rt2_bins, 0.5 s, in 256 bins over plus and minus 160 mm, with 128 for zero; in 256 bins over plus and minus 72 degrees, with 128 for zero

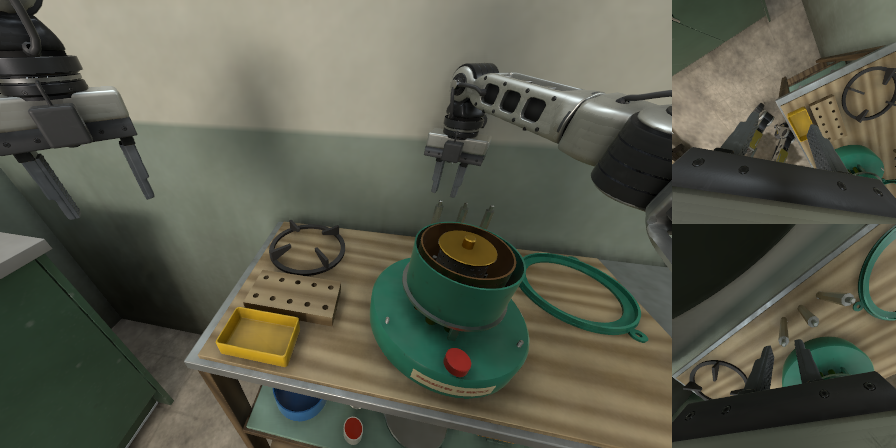R 591 -340 190, 0 0 -100, -68 -73 0, 30. L 456 223 294, 0 0 -100, 49 -87 0, 68. Base. Camera 127 -14 453, 81 -14 -58, -17 -99 0

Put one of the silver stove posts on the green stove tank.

0 127 130 104 128 128 128 185 128 128 128 128 128 128 98 128 128 128
